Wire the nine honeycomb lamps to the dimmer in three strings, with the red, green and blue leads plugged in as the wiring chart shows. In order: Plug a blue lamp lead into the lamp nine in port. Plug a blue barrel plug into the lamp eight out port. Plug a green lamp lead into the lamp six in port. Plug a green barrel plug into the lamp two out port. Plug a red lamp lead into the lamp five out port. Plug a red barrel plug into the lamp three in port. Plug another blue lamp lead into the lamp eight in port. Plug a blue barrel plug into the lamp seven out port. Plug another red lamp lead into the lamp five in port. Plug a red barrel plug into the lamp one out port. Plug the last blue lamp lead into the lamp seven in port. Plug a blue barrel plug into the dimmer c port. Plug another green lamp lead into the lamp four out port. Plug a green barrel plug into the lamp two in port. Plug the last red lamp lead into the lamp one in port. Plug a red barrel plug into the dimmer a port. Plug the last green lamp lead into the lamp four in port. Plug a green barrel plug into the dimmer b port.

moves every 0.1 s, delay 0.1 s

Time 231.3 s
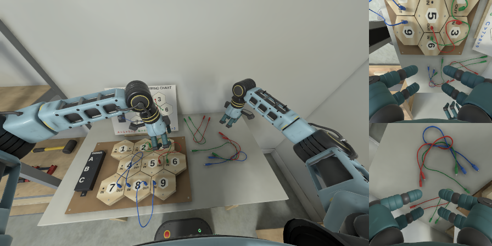C548 R558626360499600501429500430025t518480609i519520609m481520609r481480609e593578291 L479605320523597502492500600040t519528612i519472612m481472612r481528612e398555285 E495548

B538500500
B531500500
B520500500
hold
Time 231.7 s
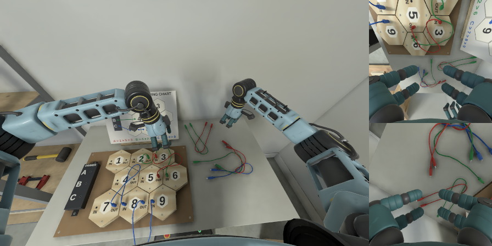C549 R558627358499600501429500430025t518480609i519520609m481520609r481480609e594578288 L479606318523597501492501600040t519528612i519472612m481472612r481528612e398554282 E495548

hold
hold
L499500500
hold
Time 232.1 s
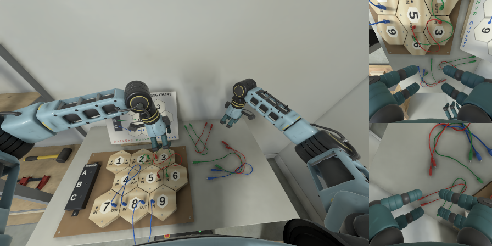C549 R558626359499600501429500430025t518480609i519520609m481520609r481480609e593578291 L479605319522597502492500600040t519528612i519472612m481472612r481528612e398555285 E495548

hold
hold
hold
R500506497
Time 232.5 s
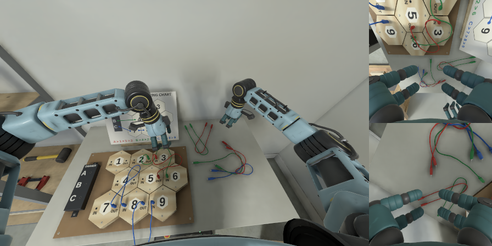C549 R558626359499600501429500430025t518480609i519520609m481520609r481480609e594578290 L479605319523597502492500600040t519528612i519472612m481472612r481528612e398555284 E495548

R499516498
R498532499
R498545500
R498553499
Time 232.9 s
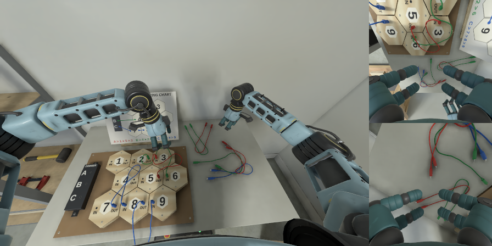C549 R558633359499600501429500430025t518480609i519520609m481520609r481480609e593579290 L479605319523597502492500600040t519528612i519472612m481472612r481528612e398555284 E495548

R499554498
R499546498
R499534498
R500519498
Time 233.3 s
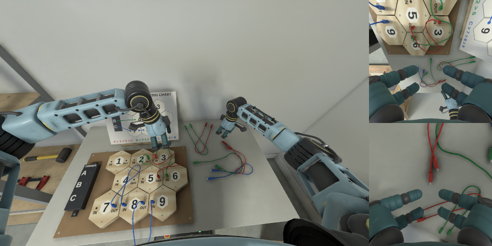C549 R558652359499600500429500430025t518480609i519520609m481520609r481480609e589586289 L479605319522597502492500600040t519528612i519472612m481472612r481528612e398555284 E495548

R500509498501499500500
R500502499
hold
hold
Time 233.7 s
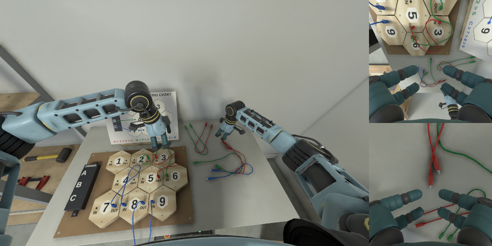C549 R558654359499600501430500429025t518480609i519520609m481520609r481480609e589587289 L479605319523597502492500600040t519528612i519472612m481472612r481528612e398555284 E495548

hold
hold
R499499499
R498498499
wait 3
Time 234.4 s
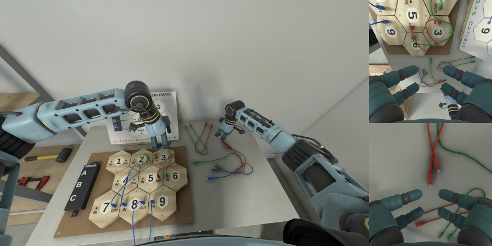C549 R557654359499600501430500429025t518480609i519520609m481520609r481480609e588587289 L479605319523597502492500600040t519528612i519472612m481472612r481528612e398555284 E495548

R499508499500501500500
R498519499500502500500
R498531500500503500500
R497537500
R498535500501502500500
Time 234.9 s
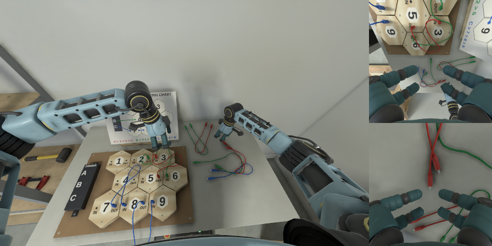C549 R557661360499600501428500431025t518480609i519520609m481520609r481480609e584590289 L479605319522597502492500600040t519528612i519472612m481472612r481528612e398555284 E495548

R498529499t500505500i500495500m500495500r500505500
R499520499
R500514499t500505500i500495500m500495500r500505500
Rt500505500i500495500m500495500r500505500
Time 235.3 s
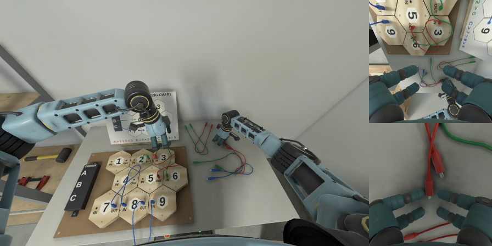C549 R556670360499600501427500432016t519484609i519517609m481516609r481484609e581592289 L479605319523597502492500600040t519528612i519472612m481472612r481528612e398555284 E495548

Rt500505500i500495500m500495500r500505500
R500502498t500504500m500495500r500505500
Rt500499501i500501501m500495501r500505501
Rm500495500r500505500
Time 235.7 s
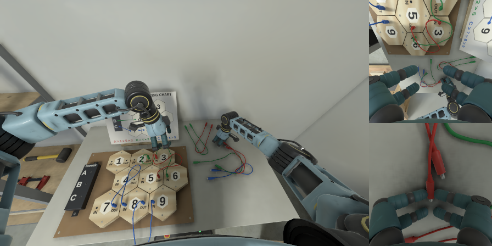C549 R556671360499600502427501432008t518488609i519513608m481511609r481490609e580592290 L479605319523597502492500600040t519528612i519472612m481472612r481528612e398555284 E495548

Rm500495500r500505500
Rt500501500i500499500m500500499r500500499
Rt500502499i500497499m500499498r500502498
Rt500504498i500494497m500496496r500504496
Rt500504498i500493497m500494496r500506496
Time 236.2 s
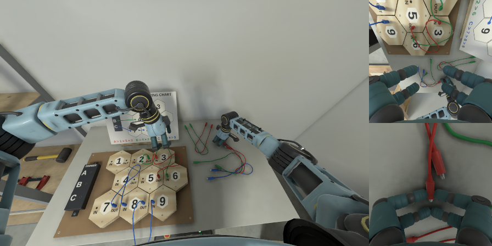C549 R556671360499600502427501432008t518488608i519512608m481507608r481493608e580592290 L479605319523597502492500600040t519528612i519472612m481472612r481528612e398555284 E495548

hold
hold
hold
R501498499t500506496i500491494m500492494r500508494 L501500500
R501494499t500508495i500489492m500490492r500510492 L503500500
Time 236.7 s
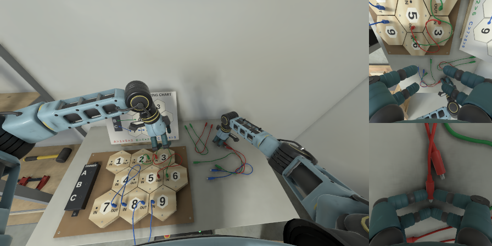C549 R556671360499600502427501432006t518489608i519511607m481506607r481495607e580592290 L479605319523597502492500600040t519528612i519472612m481472612r481528612e398555284 E495548

R501487499 L504500500
R500479499i500489492m500490492 L504500499
R500468498
R500457498500502502500 L501500499
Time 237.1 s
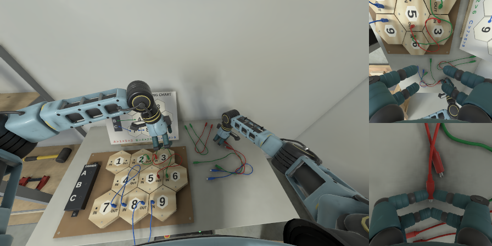C549 R556665360499600502427501432005t518490607i519511607m481505607r481495607e584591289 L480605319522597502492500600040t519528612i519472612m481472612r481528612e399555285 E495548

R502445496500513508500
R505437493500525515500e535484487
R508432488499533520500
R511430483498535521500
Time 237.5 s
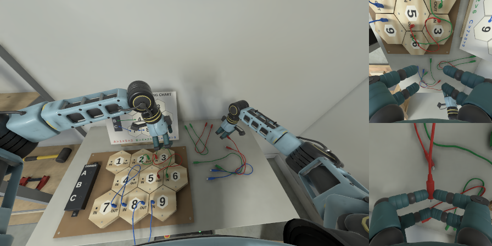C549 R557649359489599504417493445005t518490607i519511607m481505607r481495607e591587287 L480606320523597502492500600040t519528612i519472612m481472612r481528612e399555285 E495548

R513430479496534522500
R515431476495533522500
R516433474493531521500
R517434472491529521500
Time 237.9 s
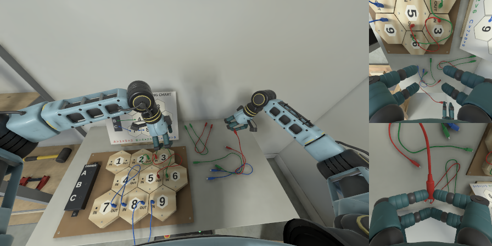C549 R561623351466593510407467486005t519490607i519511607m481505607r481495607e608580274 L480606320523597502492500600040t519528612i519472612m481472612r481528612e399555285 E495548

R517435471489528521500
R518436469488527522500
R518436468487526522500
R519436468486525522500
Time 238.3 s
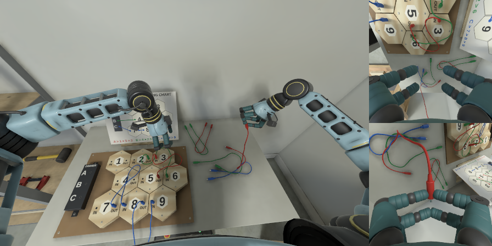C549 R566605343450586513416448516005t519490607i519511607m481505607r481495607e616573265 L480606320523597502492500600040t519528612i519472612m481472612r481528612e399555285 E495548

R519436468485524522500
R518437468484523522500e513423455
R517436468482523523500e503422457
R517435469481523524500e497440459
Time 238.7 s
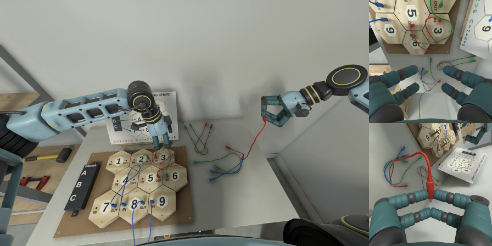C549 R573581331433572516442435550005t519490607i519511607m481505607r481495607e623546247 L480606320523597502492500600040t519528612i519472612m481472612r481528612e399555285 E495548

R518435470479523526500e496465463
R518435471477522527500e498487468
R518435473474521529500e500503473
R516436475471520531500e504522483
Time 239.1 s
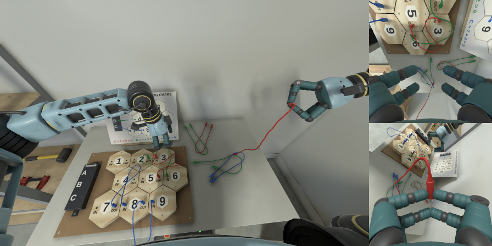C549 R578562323420557519474438574005t519490607i519511607m481505607r481495607e622537237 L480606320523597502492500600040t519528612i519472612m481472612r481528612e399555285 E495548

R512440480470517531500e506535492
R506446486471514529500e507542503
R497459492478509521500e505534509
R486472498e503521512
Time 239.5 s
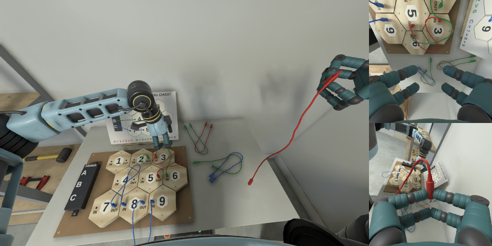C549 R582543317409534522508463592005t519490607i519511607m481505607r481495607e623545232 L480605320522597502492500600040t519528612i519472612m481472612r481528612e399555285 E495548

R474482501495501505500
R464486503
R453487505
R444487506
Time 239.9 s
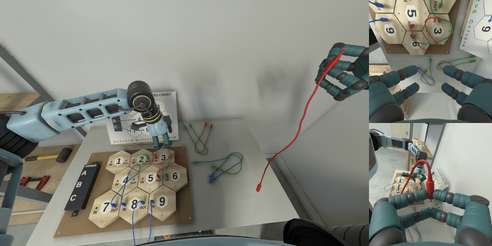C549 R573536318407530521512471595005t519490607i519511607m481505607r481495607e624551235 L480606320522597502492500600040t519528612i519472612m481472612r481528612e399555285 E495548

R439487507
R436487507
R435487507
R435487507
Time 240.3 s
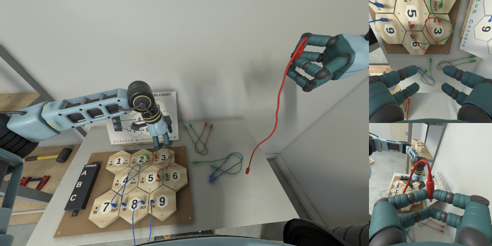C549 R553532321407530521512471595005t519490607i519511607m481505607r481495607e624550243 L480606320522597502492500600040t519528612i519472612m481472612r481528612e399555285 E495548

R435487507
R436487507
R441487506
R448487505
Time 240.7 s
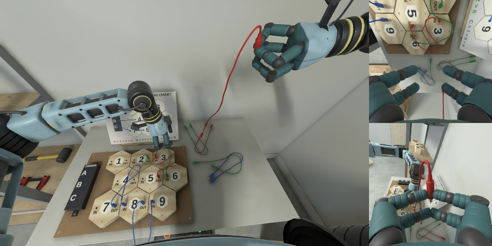C549 R532529324407530521512471595005t519490607i519511607m481505607r481495607e622550256 L480606320522597502492500600040t519528612i519472612m481472612r481528612e399555285 E495548

R459487504
R469487503
R482490501
hold
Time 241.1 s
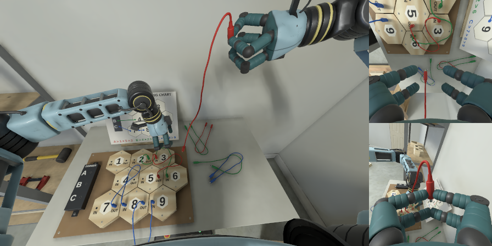C549 R518524326407530521512471595005t519490607i519511607m481505607r481495607e617549270 L480606320522597502492500600040t519528612i519472612m481472612r481528612e399555285 E495548

hold
hold
hold
hold
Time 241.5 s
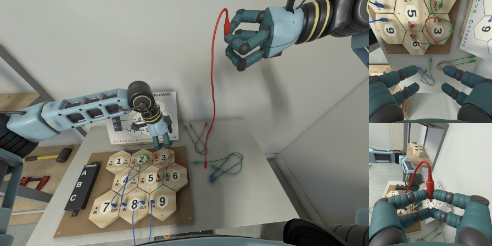C549 R518524326407529521512470595005t519490607i519511607m481505607r481495607e616549270 L480606320522597502492500600040t519528612i519472612m481472612r481528612e399555285 E495548

R498500499
hold
hold
hold
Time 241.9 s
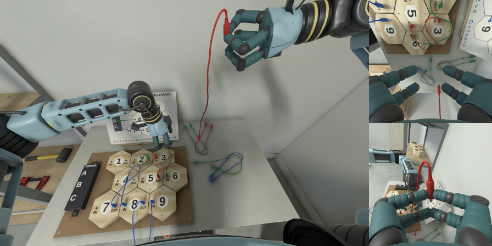C549 R518524326407529521512470595005t519490607i519511607m481505607r481495607e616549270 L480606320523597502492500600040t519528612i519472612m481472612r481528612e399555285 E495548

hold
hold
hold
hold
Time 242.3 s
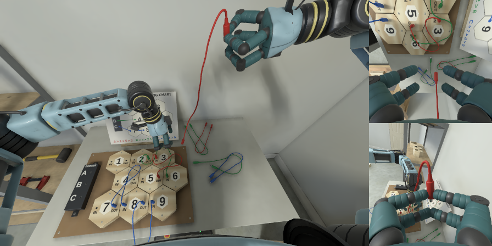C549 R518524326407529521512470595005t519490607i519511607m481505607r481495607e616549270 L480606320522597502492500600040t519528612i519472612m481472612r481528612e399555285 E495548

hold
hold
hold
hold
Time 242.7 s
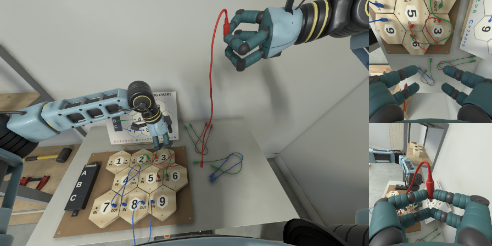C549 R518524326407529521512470595005t519490607i519511607m481505607r481495607e616549270 L480606320522597502492500600040t519528612i519472612m481472612r481528612e399555285 E495548

hold
hold
hold
hold
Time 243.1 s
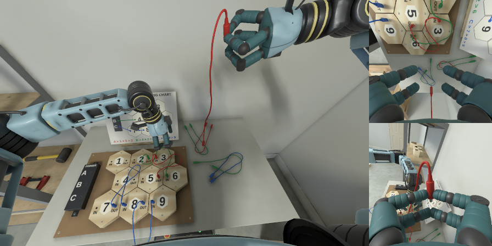C549 R518524326407529521512470595005t519490607i519511607m481505607r481495607e616549270 L480606320522597502492500600040t519528612i519472612m481472612r481528612e399555285 E495548

hold
hold
hold
hold
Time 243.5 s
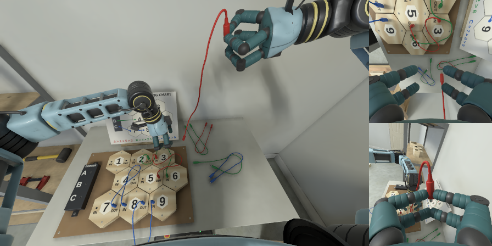C549 R518524326407529521512470595005t519490607i519511607m481505607r481495607e616549270 L480606320522597502492500600040t519528612i519472612m481472612r481528612e399555285 E495548

hold
hold
hold
hold
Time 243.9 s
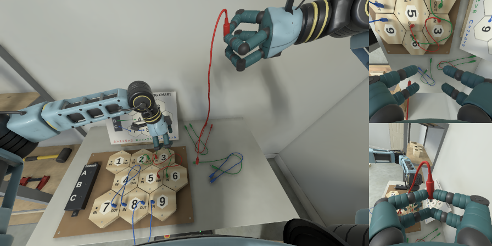C549 R518524326407529521512470595005t519490607i519511607m481505607r481495607e616549270 L480606320522597502492500600040t519528612i519472612m481472612r481528612e399555285 E495548

hold
hold
hold
hold
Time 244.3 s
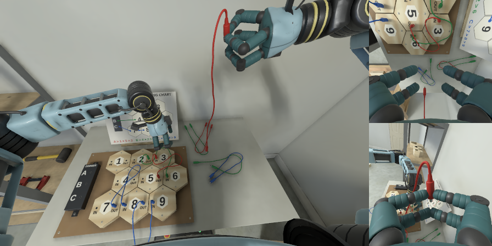C549 R518524326407529521512470595005t519490607i519511607m481505607r481495607e616549270 L480606320522597502492500600040t519528612i519472612m481472612r481528612e399555285 E495548

hold
hold
hold
hold
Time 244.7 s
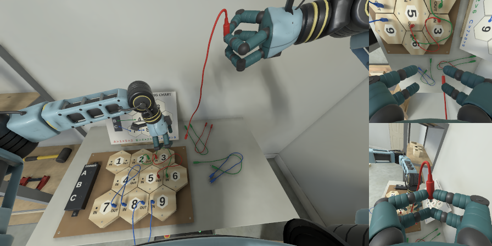C549 R518524326407529521512470595005t519490607i519511607m481505607r481495607e616549270 L480606320522597502492500600040t519528612i519472612m481472612r481528612e399555285 E495548

hold
hold
hold
hold
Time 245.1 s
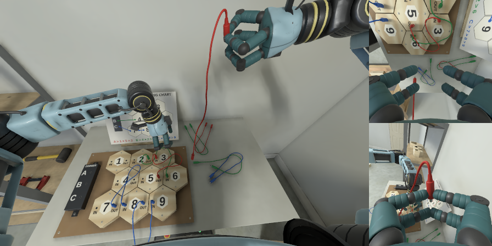C549 R518524326407529521512470595005t519490607i519511607m481505607r481495607e616549270 L480606320522597502492500600040t519528612i519472612m481472612r481528612e399555285 E495548

hold
hold
hold
hold
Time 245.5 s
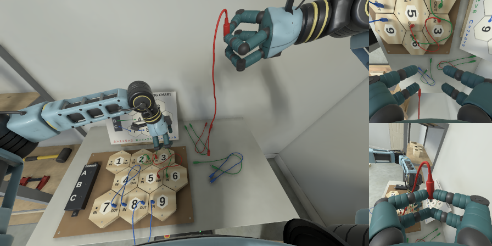C549 R518524326407529521512470595005t519490607i519511607m481505607r481495607e616549270 L480606320522597502492500600040t519528612i519472612m481472612r481528612e399555285 E495548

hold
hold
Rt500507496i500488491r500510492
hold
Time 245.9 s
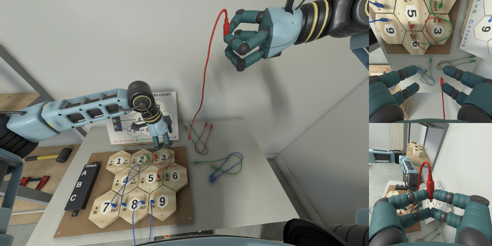C549 R518524326407529521512470595005t519490607i519511607m481505607r481495607e616549270 L480606320522597502492500600040t519528612i519472612m481472612r481528612e399555285 E495548

hold
hold
hold
hold
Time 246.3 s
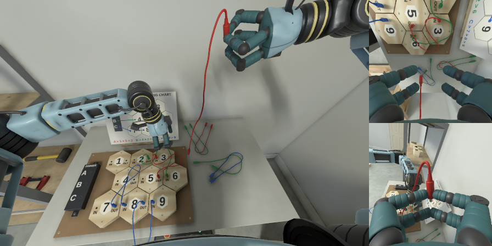C549 R518524326407529521512470595005t519490608i519511607m481505607r481495607e616549270 L480606320522597502492500600040t519528612i519472612m481472612r481528612e399555285 E495548

hold
hold
hold
hold
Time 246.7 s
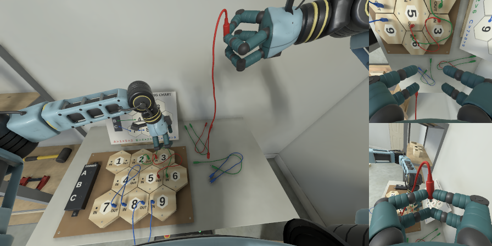C549 R518524326407529521512470595005t519490608i519511607m481505607r481495607e616549270 L480606320522597502492500600040t519528612i519472612m481472612r481528612e399555285 E495548

hold
hold
hold
hold
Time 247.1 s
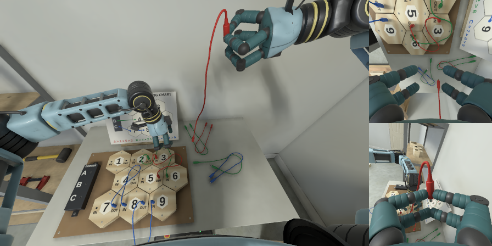C549 R518524326407529521512470595005t519490608i519511607m481505607r481495607e616549270 L480606320522597502492500600040t519528612i519472612m481472612r481528612e399555285 E495548

hold
hold
hold
hold
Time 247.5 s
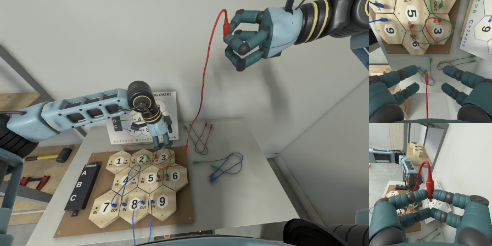C549 R518524326407529521512470595005t519490608i519511607m481505607r481495607e616549270 L480606320522597502492500600040t519528612i519472612m481472612r481528612e399555285 E495548

hold
hold
hold
hold
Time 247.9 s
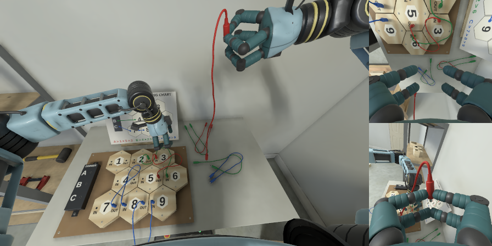C549 R518524326407529521512470595005t519490608i519511607m481505607r481495607e616549270 L480606320522597502492500600040t519528612i519472612m481472612r481528612e399555285 E495548

hold
hold
hold
hold
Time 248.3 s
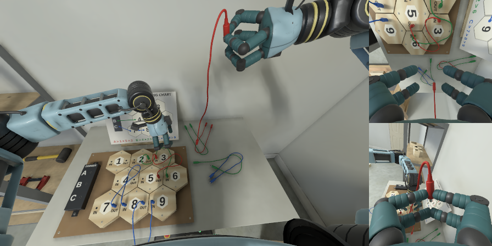C549 R518524326407529521512470595005t519490608i519511607m481505607r481495607e616549270 L480606320522597502492500600040t519528612i519472612m481472612r481528612e399555285 E495548

hold
hold
hold
hold
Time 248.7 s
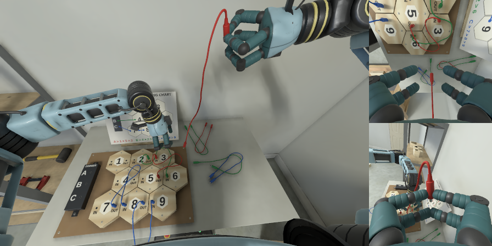C549 R518524326407529521512470595005t519490608i519511607m481505607r481495607e616549270 L480606320522597502492500600040t519528612i519472612m481472612r481528612e399555285 E495548

hold
hold
hold
hold
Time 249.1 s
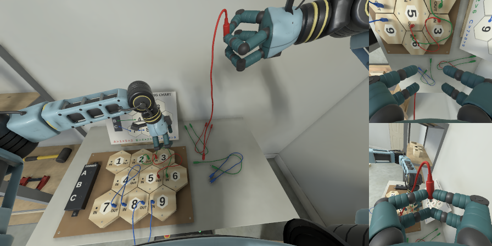C549 R518524326407529521512470595005t519490608i519511607m481505607r481495607e616549270 L480606320522597502492500600040t519528612i519472612m481472612r481528612e399555285 E495548

hold
hold
hold
hold
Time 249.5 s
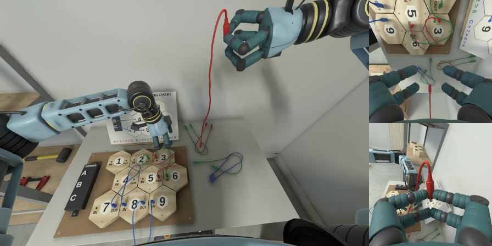C549 R518524326407529521512470595005t519490608i519511607m481505607r481495607e616549270 L480606320522597502492500600040t519528612i519472612m481472612r481528612e399555285 E495548

hold
hold
hold
hold
